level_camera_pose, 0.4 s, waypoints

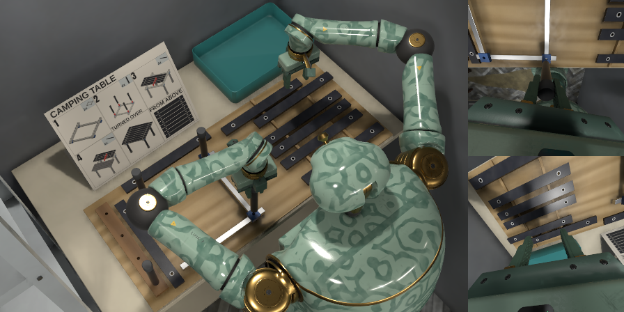R 146 1310 1020, 0 100 0, -87 0 -49, 55. L 15 1345 672, 1 100 -1, 91 0 42, 25. Base. Camera 1557, -3 86 50, 100 3 0
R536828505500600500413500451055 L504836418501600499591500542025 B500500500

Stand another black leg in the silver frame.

L504843419501600499591500542016
